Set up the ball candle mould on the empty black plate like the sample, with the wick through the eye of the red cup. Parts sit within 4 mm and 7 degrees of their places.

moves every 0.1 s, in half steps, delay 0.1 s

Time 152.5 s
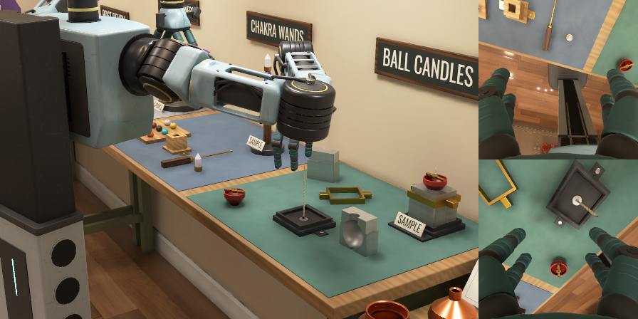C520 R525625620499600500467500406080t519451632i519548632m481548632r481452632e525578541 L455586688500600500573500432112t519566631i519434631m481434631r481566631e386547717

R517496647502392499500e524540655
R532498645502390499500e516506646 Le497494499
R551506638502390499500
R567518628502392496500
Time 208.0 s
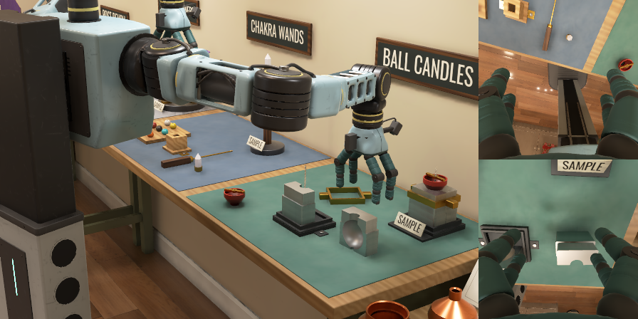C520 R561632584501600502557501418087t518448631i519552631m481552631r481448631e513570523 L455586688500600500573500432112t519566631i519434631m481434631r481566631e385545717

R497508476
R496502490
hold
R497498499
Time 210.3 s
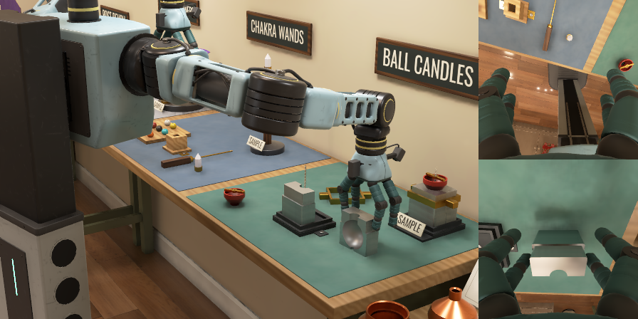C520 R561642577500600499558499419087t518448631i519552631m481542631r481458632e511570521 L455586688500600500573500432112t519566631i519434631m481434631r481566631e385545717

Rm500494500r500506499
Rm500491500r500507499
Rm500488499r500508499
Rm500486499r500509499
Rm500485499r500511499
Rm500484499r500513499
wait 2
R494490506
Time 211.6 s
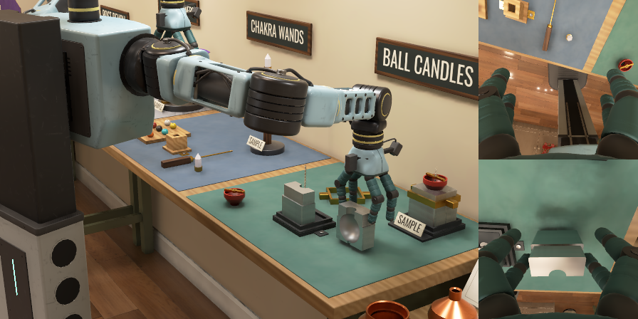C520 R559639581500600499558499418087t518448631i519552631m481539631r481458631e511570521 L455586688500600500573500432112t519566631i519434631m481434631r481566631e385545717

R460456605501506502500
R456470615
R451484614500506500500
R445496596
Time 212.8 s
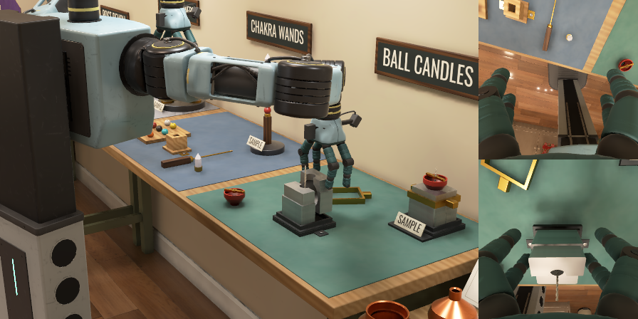C520 R542634610500600500553500415087t518448631i519552631m481539631r481458631e523568536 L455586688500600500573500432112t519566631i519434631m481434631r481566631e386545717

R485498495501500497500
R483502492500500496500
R483504492
R486506492
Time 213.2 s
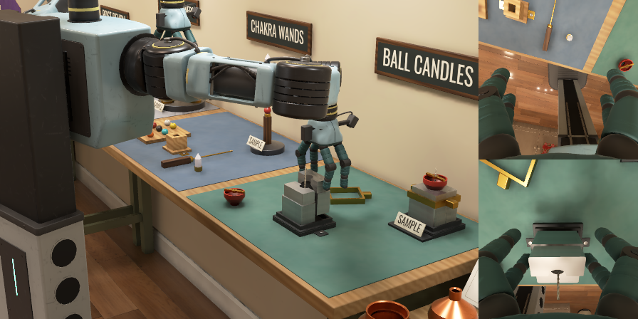C520 R541635609502600500553499415087t518448631i519552631m481539631r481458631e522568535 L455586688500600500573500432112t519566631i519434631m481434631r481566631e385545717

R490506495
R493508497
R497508499
R497510499
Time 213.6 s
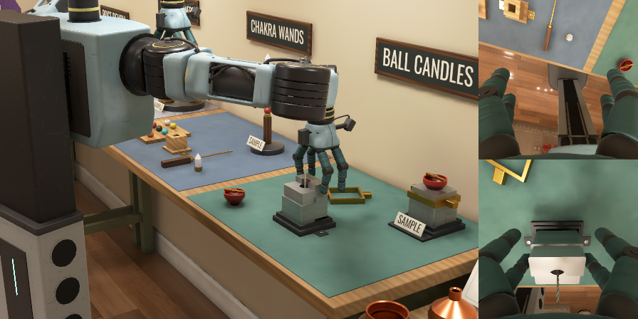C520 R540636608502600500553499415087t518448631i519552631m481539631r481458631e522568534 L455586688500600500573500432112t519566631i519434631m481434631r481566631e385545717

R497510499
R496508500
R496508500
R497504499
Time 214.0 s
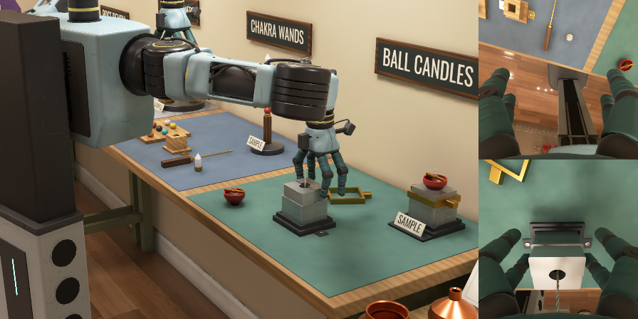C520 R540639609502600500553499415087t518448631i519552631m481539631r481458631e522569534 L455586688500600500573500432112t519566631i519434631m481434631r481566631e385545717

hold
hold
Rm500509500r500491500
Rm500514499r500488499
Rm500516498r500485498
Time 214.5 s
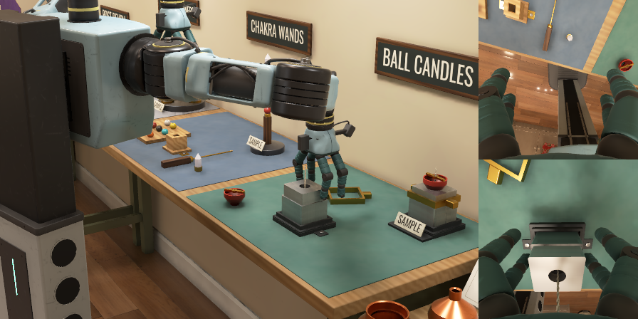C520 R540639609502600500553499415087t518448631i519552631m481541632r481455631e522569535 L455586688500600500573500432112t519566631i519434631m481434631r481566631e385545717

R497500499501500497500m500513498r500490499
Rm500504500r500498500
Rm500499501r500503501
hold
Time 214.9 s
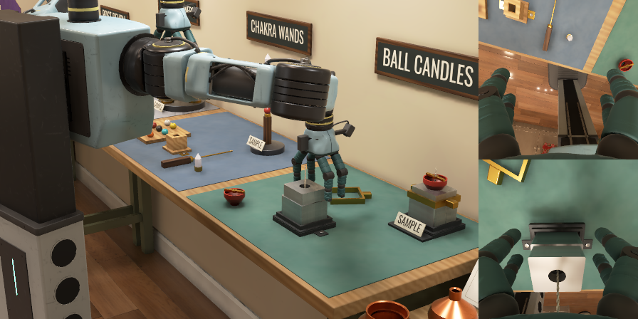C520 R540639608503600500553499415087t518448631i519552631m481554631r481445630e522569534 L455586688500600500573500432112t519566631i519434631m481434631r481566631e386545717

hold
hold
R497490499t500498500i500503500m500502500r500498500
R498480501
R504464510500504500500t500498500
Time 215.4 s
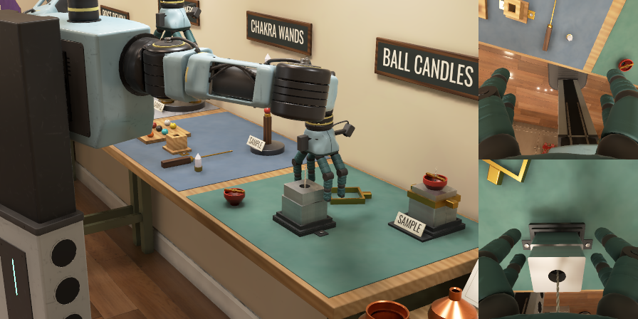C520 R540639608503600500553499415089t518447631i519553631m481553631r481447631e522569534 L455586688500600500573500432112t519566631i519434631m481434631r481566631e386545717

R511456521501510502500
R526462550499522503500e529484550 Le500500500
R542480575499534503500e541480580
R557510599498546501500
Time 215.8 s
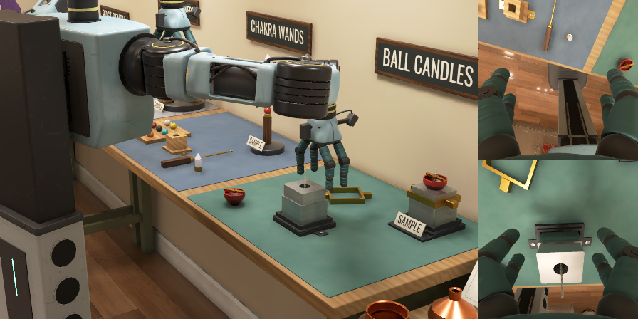C520 R541633612502600501548500412092t518446631i519554631m481554631r481446631e524568537 L455586688500600500573500432112t519566631i519434631m481434631r481566631e386545717

R564540609500552500500
R561562608501552502500
R556572597503546501500
R541564573502534499500
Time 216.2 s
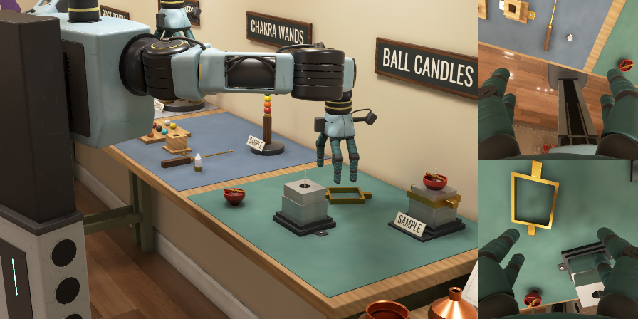C520 R553639632499600499518499402092t518446631i519554631m481554631r481446631e533567563 L455586688500600500573500432112t519566631i519434631m481434631r481566631e385545717

R527548547501522497500
R511528521501512497500
R503512508
hold
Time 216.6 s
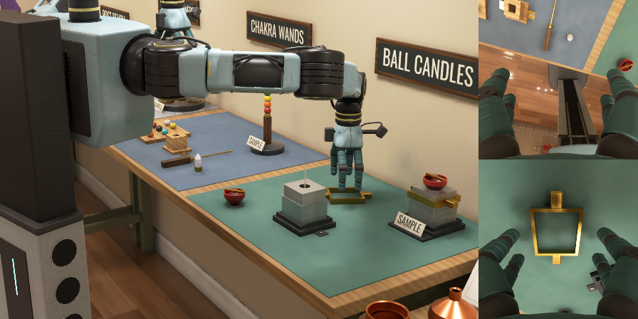C520 R558647640499600499505499400092t518446631i519554631m481554631r481446631e533570571 L455586688500600500573500432112t519566631i519434631m481434631r481566631e385545717

R497498499502500499500
hold
R497500499
R497506499
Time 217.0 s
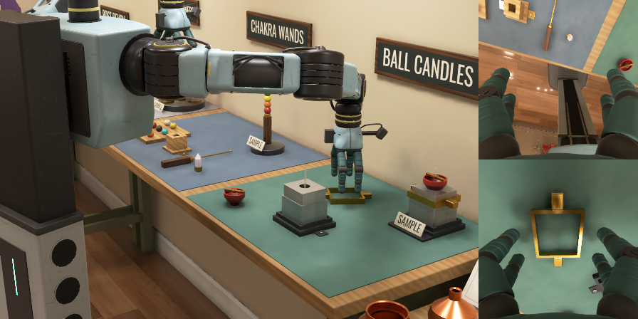C520 R558648640500600500504500400092t518446631i519554631m481554631r481446631e533570571 L455586688500600500573500432112t519566631i519434631m481434631r481566631e385545717

R497512499
R497520499
R497526499
R497530499
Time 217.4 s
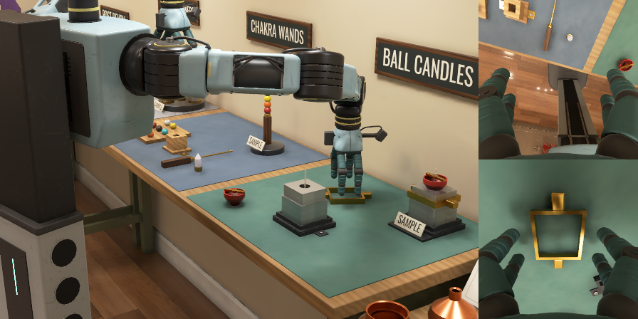C520 R558649640500600500504500400092t518446631i519554631m481554631r481446631e533571571 L455586688500600500573500432112t519566631i519434631m481434631r481566631e385545717

R499528498502500499500
R499522498
R497514499
R497506499
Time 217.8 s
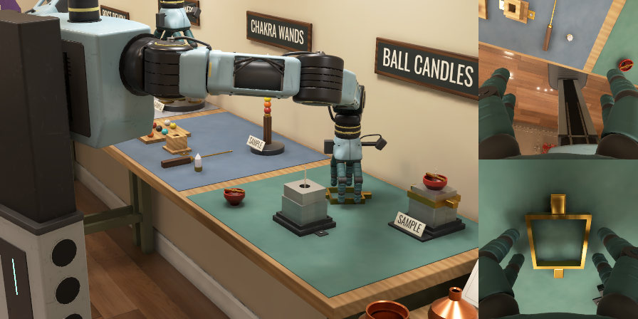C520 R558655640500600500504500400092t518446631i519554631m481554631r481446631e533573572 L455586688500600500573500432112t519566631i519434631m481434631r481566631e385545717

hold
hold
hold
Rt500512500i500489500m500488500r500512500
Rr500513500
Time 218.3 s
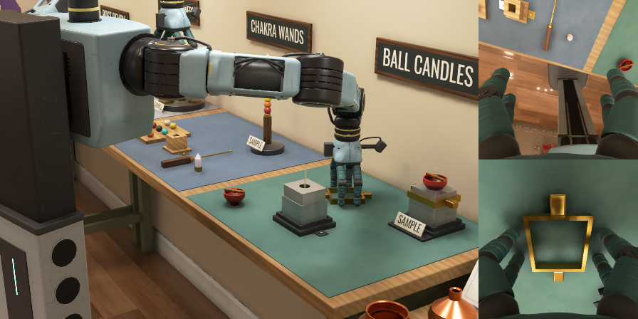C520 R558656640500600500504500400092t518446631i519554631m481554631r481446631e533573572 L455586688500600500573500432112t519566631i519434631m481434631r481566631e385545717

Rt500511500i500489500m500488500
Ri500496500m500496500r500505500
Rt500501500i500500499m500499500r500501500
Rt500510500i500487500m500486500r500515500
Rt500518498i500473497m500472496r500528496
Rt500523497i500465495m500465494r500534494
Rt500519498i500470496m500468495r500530495
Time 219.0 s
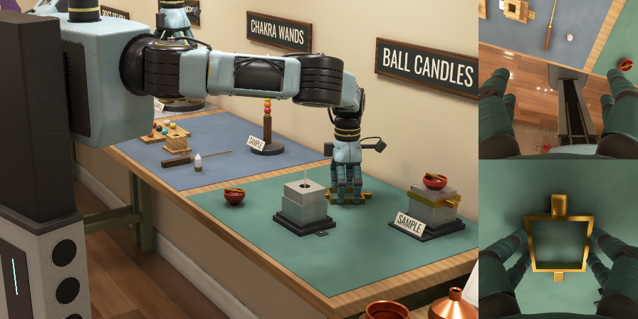C520 R558656640500600500504500400069t518458631i519544631m481544631r481458631e533573572 L455586688500600500573500432112t519566631i519434631m481434631r481566631e385545717

Rt500516499i500475498m500474497r500524497
Rt500513499i500480498m500479498r500520498
Rt500511500i500483499m500482499r500517499
Rt500509499i500484499m500483499r500515499
Ri500485499m500485499r500514499
R497490499m500484499r500515499
R497474499t500510500m500483499
R496448498500502500500m500484499
R492422491500506500500
R480400475500520500500
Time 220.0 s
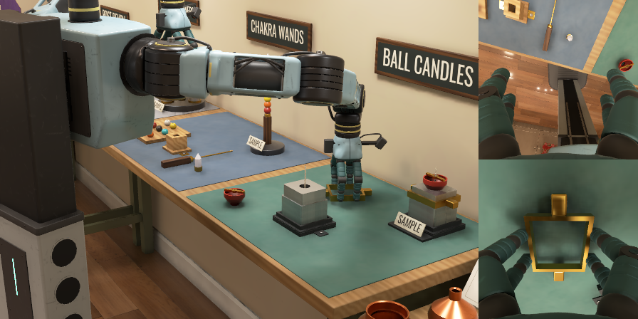C520 R558651640500600500504500400070t518458631i519544631m481544631r481458631e533571570 L455586688500600500573500432112t519566631i519434631m481434631r481566631e385545717

R462386455500538500500e493458433
R445380431501558502500i500484500m500483499r500516499e487462411
R430382412499574503500e477468396
R422392398499584503500
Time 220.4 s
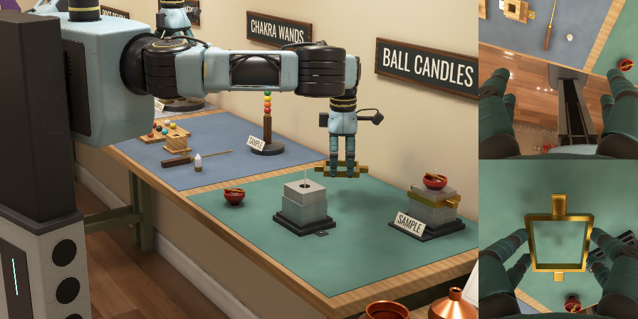C520 R553634634501600501485501401070t518458631i519544631m481544631r481458631e532565560 L455586688500600500573500432112t519566631i519434631m481434631r481566631e385545717

R418406393498590504500i500483499m500482499r500517499
R421436396498588504500t500511500i500482499m500481499
R425472403498582504500t500512499r500518498
R437508422498566504500
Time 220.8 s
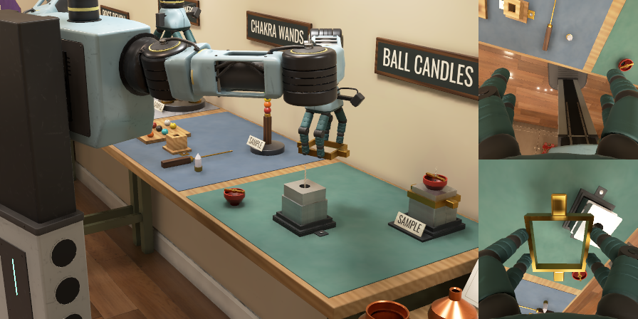C520 R540618616501600501439502421070t518458631i519544632m481544631r481458631e525564540 L455586688500600500573500432112t519566631i519434631m481434631r481566631e385545717

R452538443498548504500
R471554466497530502500
R485562484
R493556493t500510500i500483499m500482499r500516499
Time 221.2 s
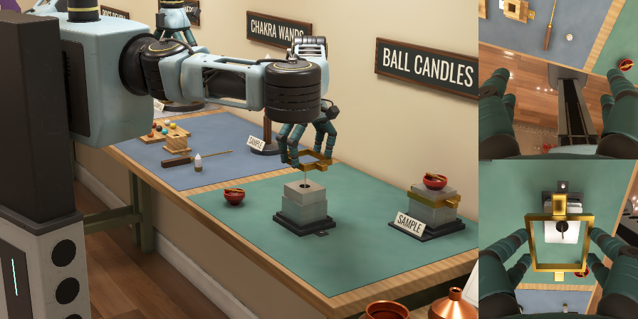C520 R532623605500600500416500446069t518458631i519544632m481544631r481458631e518568529 L455586688500600500573500432112t519566631i519434631m481434631r481566631e385545717

R496542498
R497526499
hold
Rt500512499i500481498m500480498r500518498
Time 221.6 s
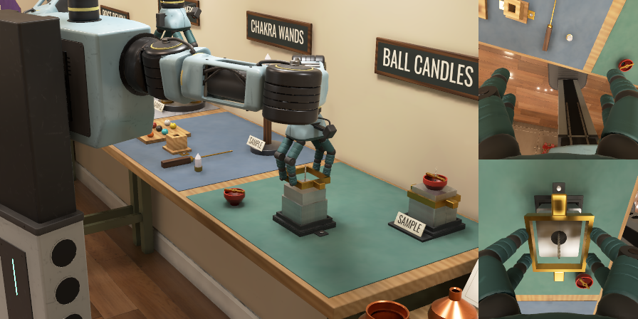C520 R531631604500600500415500447069t518458631i519544632m481544631r481458631e518568529 L455586688500600500573500432112t519566631i519434631m481434631r481566631e385545717

Rr500519498
Rm500479498
Rm500481498
R497498499t500511499i500483499r500517498
R497502499m500482498
R497506499t500510499i500484499m500483499r500516499
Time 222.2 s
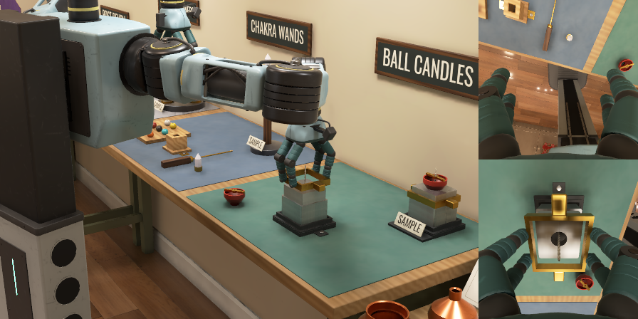C520 R531631604500600500415500447069t518458631i519544631m481544631r481458631e518568529 L455586688500600500573500432112t519566631i519434631m481434631r481566631e385545717

R497508499
R497510499i500485499m500484499r500515499
R497510499t500509500
R497514499i500486499m500485499r500514499
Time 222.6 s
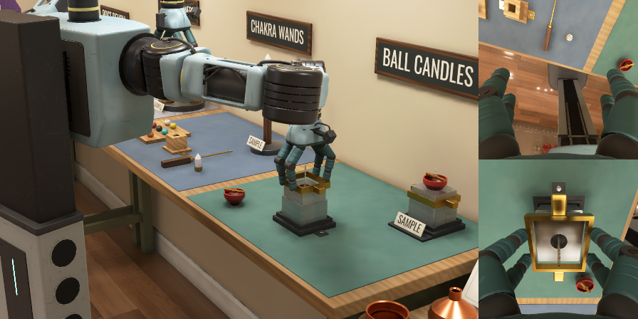C520 R531633604500600500415500447070t518458631i519544631m481544631r481458631e518568529 L455586688500600500573500432112t519566631i519434631m481434631r481566631e385545717

R497516499i500486500
R497520499
R497522499
R497522499i500484499m500483499r500515499
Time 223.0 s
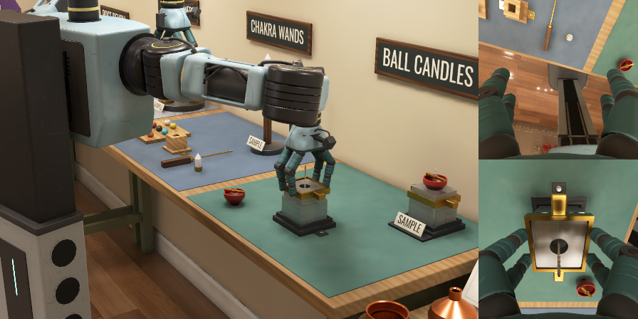C520 R531637604500600500415500447070t518458631i519544631m481544631r481458631e519569530 L455586688500600500573500432112t519566631i519434631m481434631r481566631e385545717

R497518499
R497512499
hold
hold
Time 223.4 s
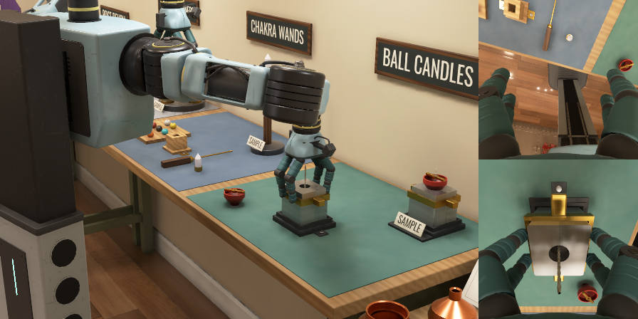C520 R531640604500600500415500447070t518458631i519544631m481544631r481458631e519569530 L455586688500600500573500432112t519566631i519434631m481434631r481566631e385545717

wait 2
R498500501t500505500i500492500m500491500r500508500
Rt500499500i500499500m500499500r500499500
Rt500498500i500502500m500502500r500498500
R497500499t500496500i500504500m500504500r500496500
Rt500491500i500509500m500509500r500491500
R497500499i500509500
